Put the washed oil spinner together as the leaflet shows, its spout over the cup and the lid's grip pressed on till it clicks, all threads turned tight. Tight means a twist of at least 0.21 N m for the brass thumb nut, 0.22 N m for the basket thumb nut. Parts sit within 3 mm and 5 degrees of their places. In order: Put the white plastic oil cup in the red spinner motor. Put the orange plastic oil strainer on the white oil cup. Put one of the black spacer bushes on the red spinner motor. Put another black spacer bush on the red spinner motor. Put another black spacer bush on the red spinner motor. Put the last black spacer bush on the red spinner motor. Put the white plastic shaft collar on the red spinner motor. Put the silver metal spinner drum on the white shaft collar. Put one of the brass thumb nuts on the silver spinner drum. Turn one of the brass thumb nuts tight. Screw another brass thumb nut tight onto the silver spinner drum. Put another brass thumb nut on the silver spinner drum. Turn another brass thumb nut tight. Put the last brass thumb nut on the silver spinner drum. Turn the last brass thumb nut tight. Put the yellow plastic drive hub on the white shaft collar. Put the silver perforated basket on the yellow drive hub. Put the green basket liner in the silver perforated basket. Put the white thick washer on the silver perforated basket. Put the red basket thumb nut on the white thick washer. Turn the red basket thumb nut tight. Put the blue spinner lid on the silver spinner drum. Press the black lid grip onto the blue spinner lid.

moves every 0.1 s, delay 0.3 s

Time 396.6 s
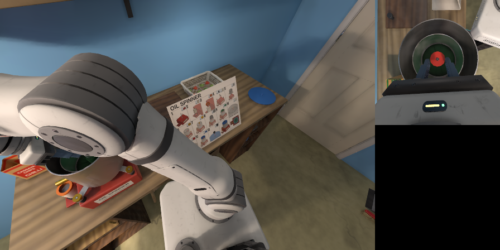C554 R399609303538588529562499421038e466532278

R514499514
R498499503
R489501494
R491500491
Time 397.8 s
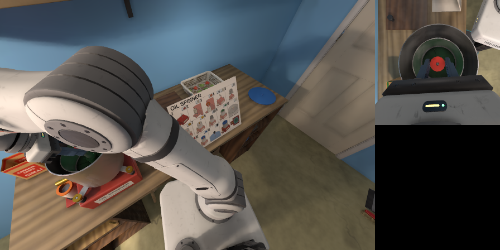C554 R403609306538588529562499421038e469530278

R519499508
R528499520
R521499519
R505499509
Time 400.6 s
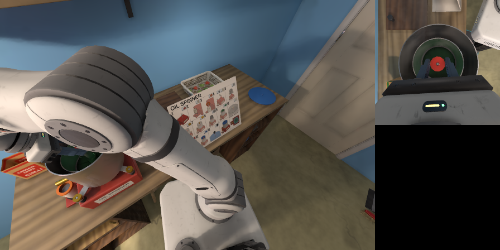C554 R403609306538588529562499421038e469530278

R500500500
hold
hold
hold
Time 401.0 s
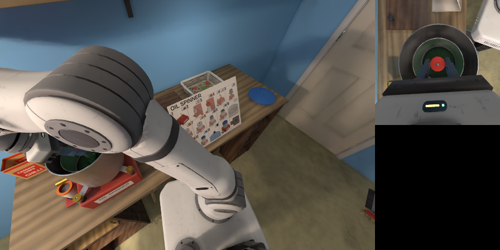C554 R403609306538588529562499421037e469530278

R501500500500508500500
R501500499500516500500
R501500499500520500500
R501500499500521500500
R501500499500521500500
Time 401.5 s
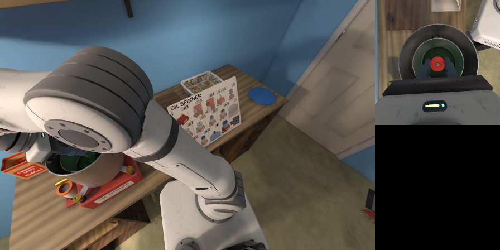C554 R403609306539588528559499419036e468530279

R501500499500521501500
R501500499500522501500
R501500499500522500500
R501500499500521500500
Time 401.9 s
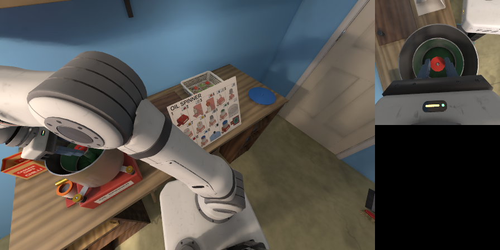C554 R403609305545588516534499406036e465533281

R500500499500521500500
R500500499500522500500
R500500499500520500500
R500500500500513500500
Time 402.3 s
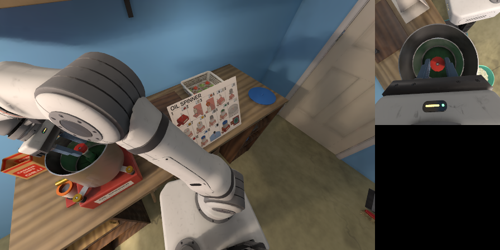C554 R403609305547588502506499400036e464534284

hold
hold
R500500501500501500512
hold
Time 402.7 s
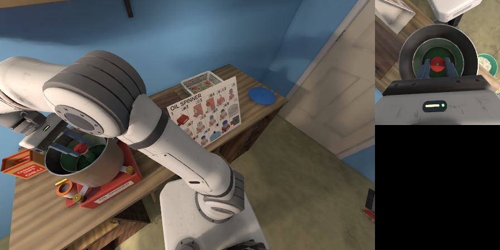C554 R403609304547588490481499402037e463535287

hold
hold
R501497499
R502481500
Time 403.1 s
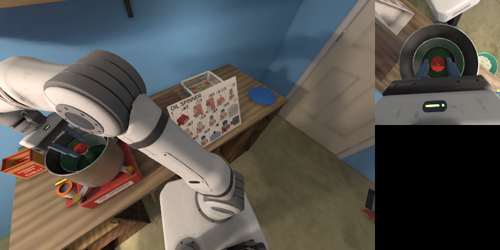C554 R403609304547588490480499402048e463535287

R507465502
R524467508
R540481513
R548496516500499500500
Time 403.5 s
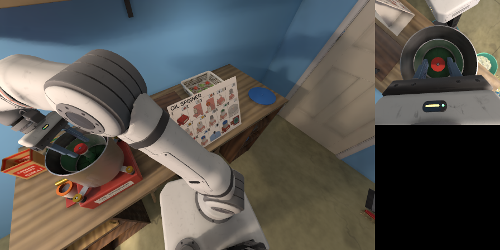C554 R403606304547588489479499402049e464534287

R550506517500498500500
R550510517500497500500
R550511517500497501500
R550511517501497501500
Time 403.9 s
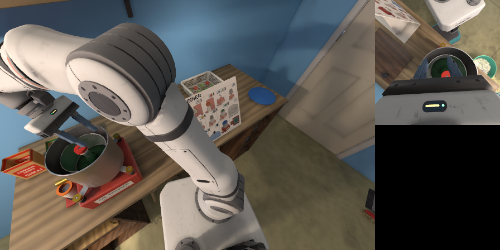C554 R418597309546588490480499402049e477526287

R550511516501496500500
R550511517501496500500
R550511517500496501500
R550511517500496501500
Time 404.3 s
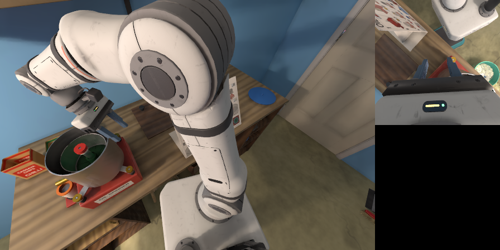C554 R440602316545589491484499401049e494520285

R549511517501496500500
R549511517501497500500
R550511517500497500500
R550510518500496500500
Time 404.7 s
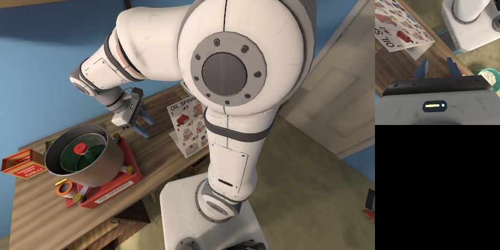C554 R462607323545589494490499401049e507516281

R549510518501496501500
R549511517501496501500
R550511517501496500500
R550511518500496500500
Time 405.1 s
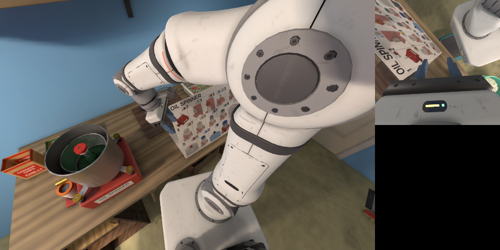C554 R484612330544590496495499400049e517515276

R550511518500497500500
R550511519501497500500
R549510520501496500500
R549510522501496500500
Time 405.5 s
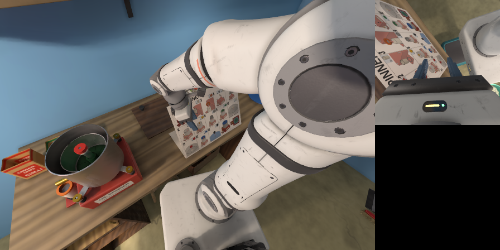C554 R505617337542591499500499400049e523515270

R548511524500496500500
R547511526500496500500
R546511529500496500500
R545511530501496500500
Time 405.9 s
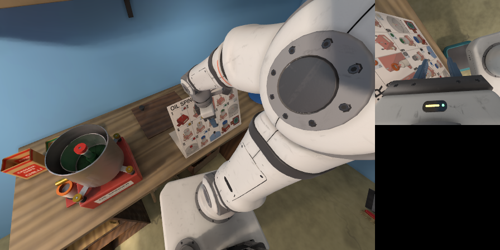C554 R527622345541591502505499400049e522515270

R544511532501497500500
R542511534500497500500
R541512536500496500500
R540512538501496500500
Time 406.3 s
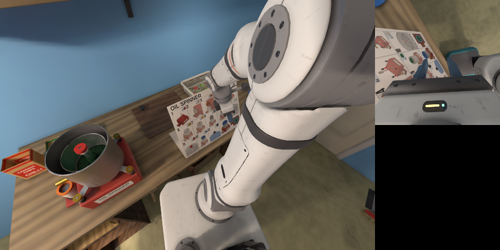C554 R547627356540592504511499401049e522515280

R539511539501496500500
R537511540500497500500
R536511541500497500500
R536512542501496500500
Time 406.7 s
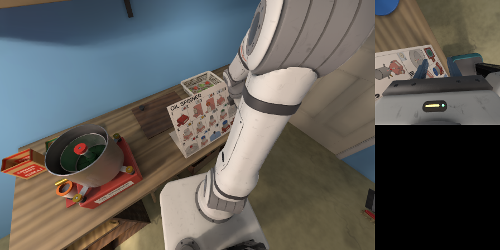C554 R564633370539592506516499401049e527518297

R536511542501496500500
R536511542500497501500
R536512541500497501500
R536512541501496500500
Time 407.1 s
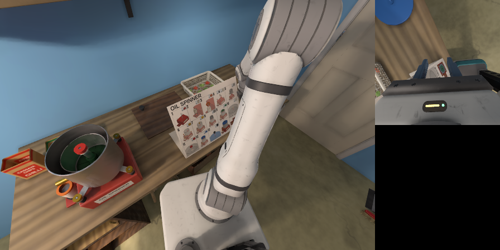C554 R580638386538592508521499402049e535525313

R536511541501496500500
R535511541500496500500
R535512541500497501500
R535512540500497501500
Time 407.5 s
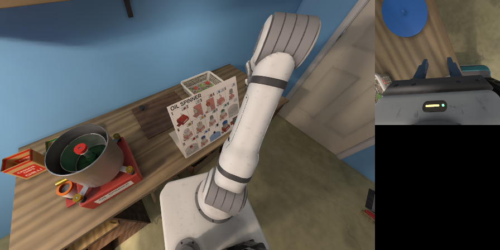C554 R596643403536593509526500404049e545535327

R536512540501496500500
R536512540501496500500
R535512540500496500500
R533512538500497501500
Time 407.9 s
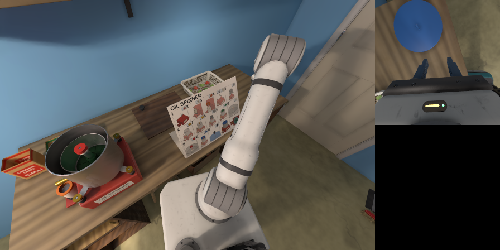C554 R612648420534594510531499405049e555549340

R531513536500497501500
R525517528501497500500
R518521520
R509515512501499500500
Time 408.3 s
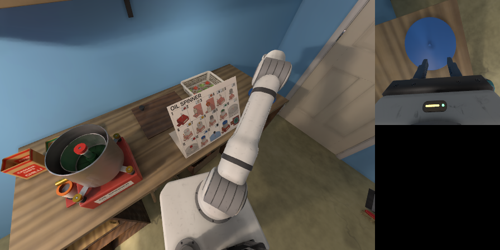C554 R627653436532594512536500407049e565571351

R503507505
hold
hold
R501500500
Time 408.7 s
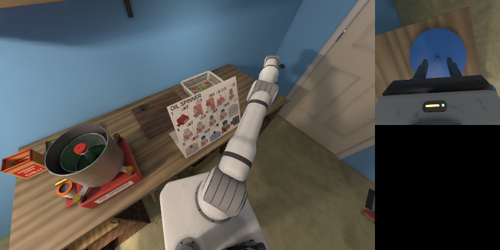C554 R635660445531594513539500408049e570595357

hold
hold
hold
hold
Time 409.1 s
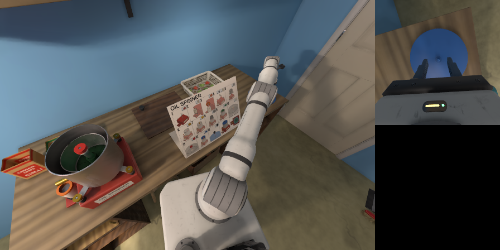C554 R636661446531594514539501408049e571596357

hold
R499499500
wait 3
R502511500499500500481
R503522500
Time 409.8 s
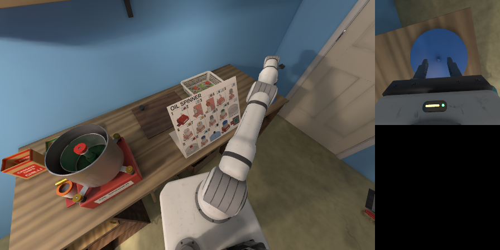C554 R635660446531594514539501408049e571596357

R503526501
R501519500
R500511499
hold
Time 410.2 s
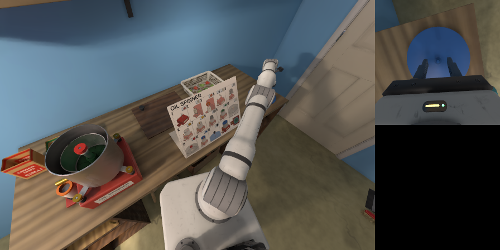C554 R636667446531594513539500408044e571600358

hold
hold
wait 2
R500500500500500500470
hold
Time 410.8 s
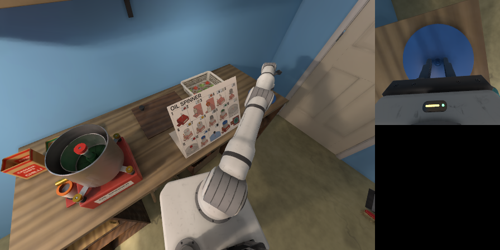C554 R636671446531594513539500408030e571603358

hold
R500499500
hold
hold
R500490500
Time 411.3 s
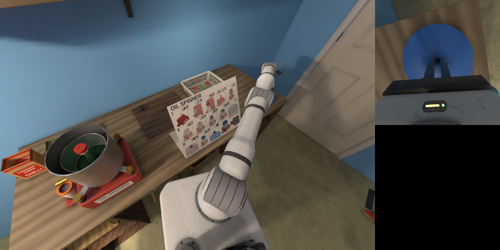C554 R636671446531594513539500408010e571603358

R500474500
R498458497
R494450491500499500500
R490448484
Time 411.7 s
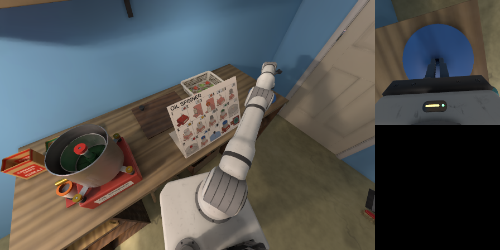C554 R636668446531594513539500408009e571603358

R485451477500499500500
R481456471
R477460467500499500500
R476464464
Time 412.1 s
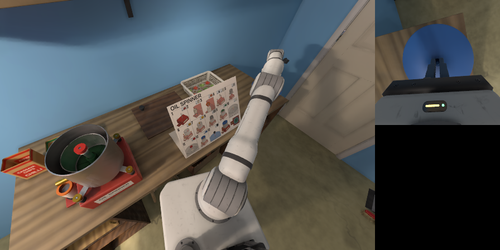C554 R633648441531594514540500408009e569584354

R475466463
R475467463499499500500
R474467463
R472469464
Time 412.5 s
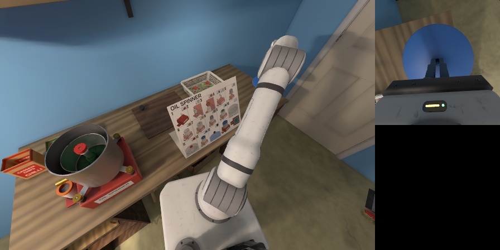C554 R623631427532594515541500409009e561555342

R469471464500499501500
R466473465
R464474466499499500500
R462477468
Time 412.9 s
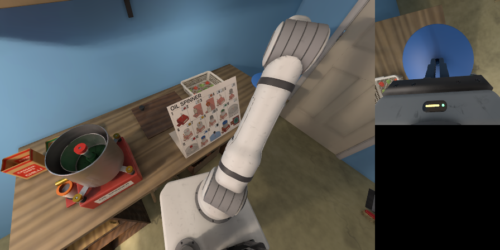C554 R611617411532594515543500410009e551537327

R459481469
R457483470500499501500
R455485471
R454488472
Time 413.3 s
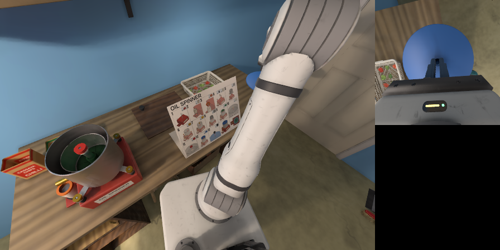C554 R595607397532594515544500410009e540524310

R452491474499499500500
R451493476
R450494477
R450494477499499501500
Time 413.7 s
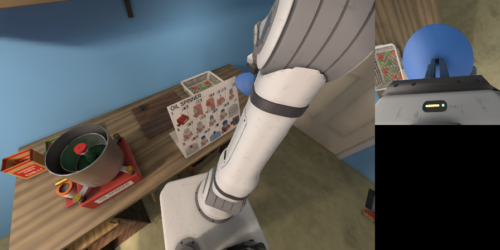C554 R576601385531594516545500411009e529518294

R450494477
R450494477
R449494477500499501500
R449494477
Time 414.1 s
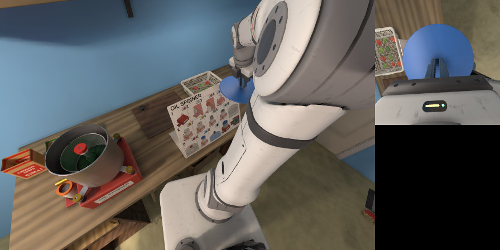C554 R554599375531594515546499411009e523515279

R450494477
R450494477
R449494477499499500500
R448494477
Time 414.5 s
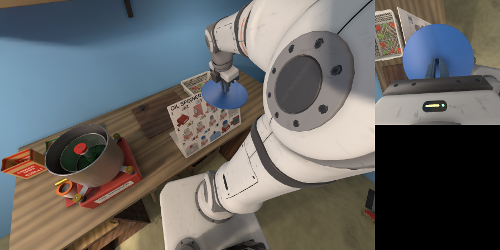C554 R532596364531594516547500412009e522515267

R449494477500499501500
R449494477
R449494477499499501500
R448494477
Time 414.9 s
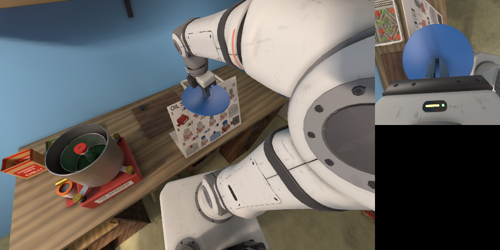C554 R511594354531594516548499412009e525516261

R448494477
R448494477500499501500
R448494477
R447494477499499500500
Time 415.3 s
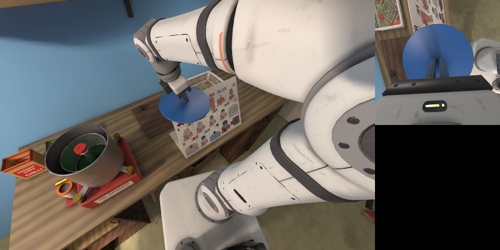C554 R489592344530594516549499413009e528516263

R447494476
R447494476
R448494476500499501500
R448494476
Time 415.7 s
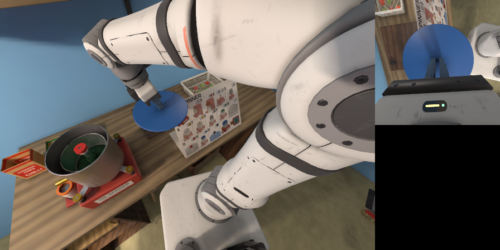C554 R468589334530594517551499414009e525515269

R448494476
R447495476499499500500
R447495476
R448495476
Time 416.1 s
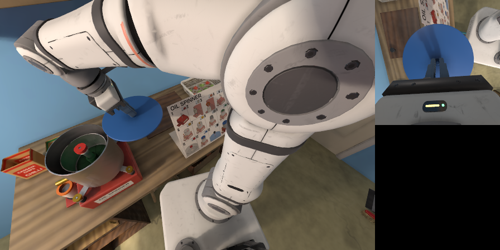C554 R446587324530594518552500414009e514515276

R448494476
R448495476
R448496475
R451503476
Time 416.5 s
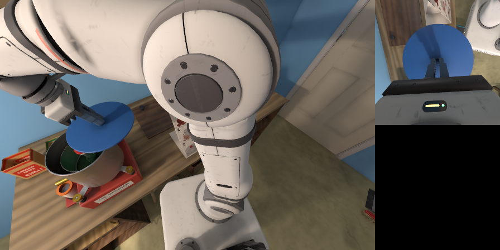C554 R424585314530594517552499415009e498518279

R454515478
R464525484
R479531491
R492525496
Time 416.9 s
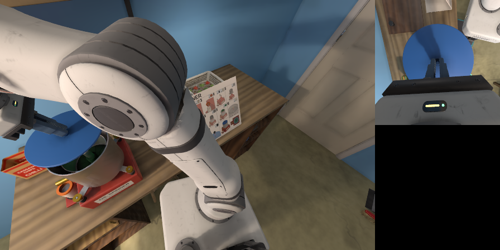C554 R403585304530594517552499415009e480524279

R498512499500499501500
hold
hold
hold
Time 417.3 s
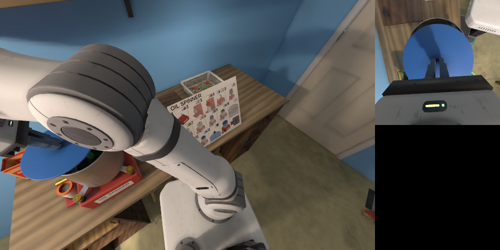C554 R395596301530594517553499415009e469530279

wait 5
R501499499
hold
hold
hold
R509502505
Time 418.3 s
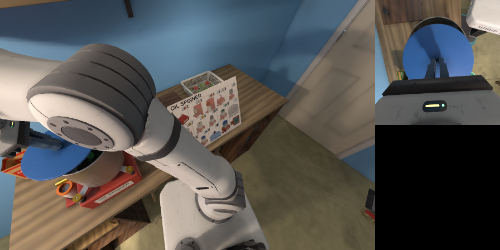C554 R395596301529594518553499415009e470530279

R517504510500500499500
R518503512
R514504510
R508505505
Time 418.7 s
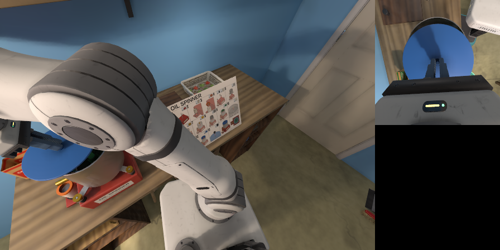C554 R397596301529594518553499415009e471529279

R503505501
R500505500
R499505500
R500505500
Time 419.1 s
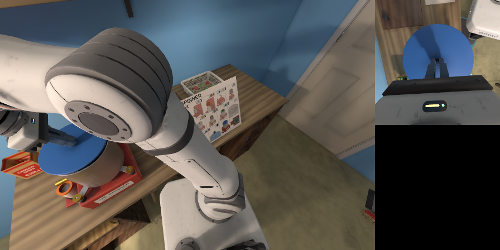C554 R402599305530594517553499415009e475527280

R500505500
hold
hold
hold
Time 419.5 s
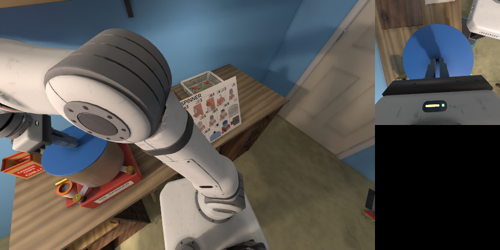C554 R402601305530594517553499415009e475527280

R501500500500500500540
R500500500500500500540
R500500500500500499540
R500500500500500499534
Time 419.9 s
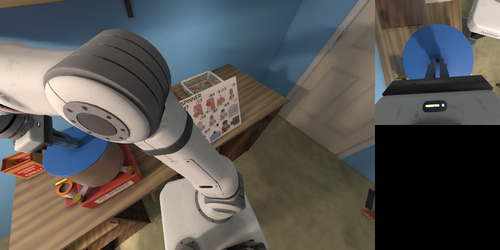C554 R402602305530594517553499415009e475527280

hold
hold
hold
hold
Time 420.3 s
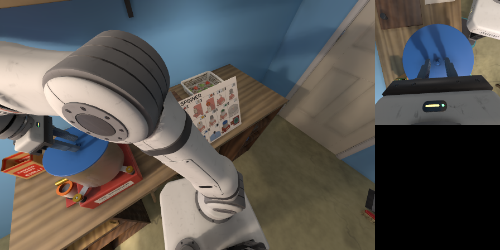C554 R402602305531594517553498415040e474527280

R501490503499500501500
R504473508499500502500
R509471521499500502500
R516486536498500502500
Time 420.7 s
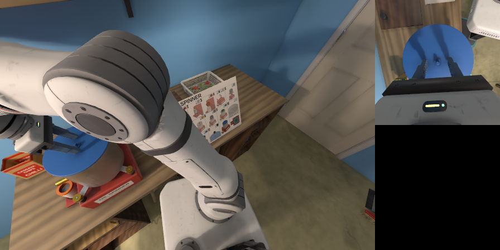C554 R403602305531594517553498415052e474527280

R519504547498500503500
R520514550498500504500
R520517549498500503500
R518518549499500503500
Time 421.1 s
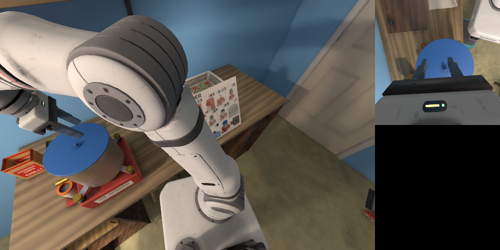C554 R407594317527595515553498415052e480525283

R516518550499499503500
R515518550499499503500
R512518550498500503500
R509518551498500504500
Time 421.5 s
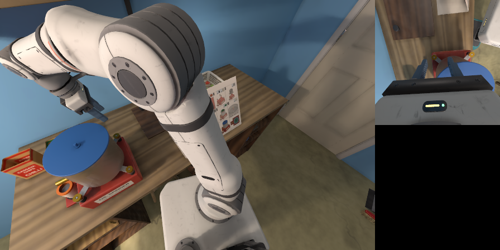C554 R416601338522597512553498415052e484524289

R507518552499500504500
R505518552499500503500
R501518552499500503500
R498519552499499503500
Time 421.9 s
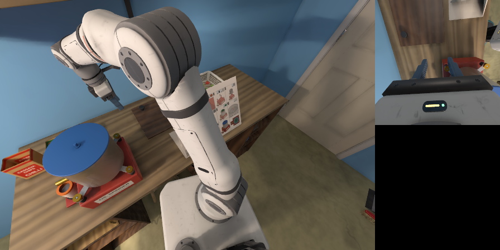C554 R421609360517598509554498416052e484526299

R496518551498499503500
R494518551498500504500
R494521551499500504500
R494525548499500503500
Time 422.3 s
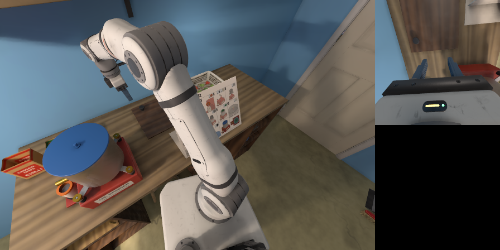C554 R422617382512599506554499416052e479534313

R494533541499500503500
R495543531498500504500
R497549519498500504500
R498552509499500504500
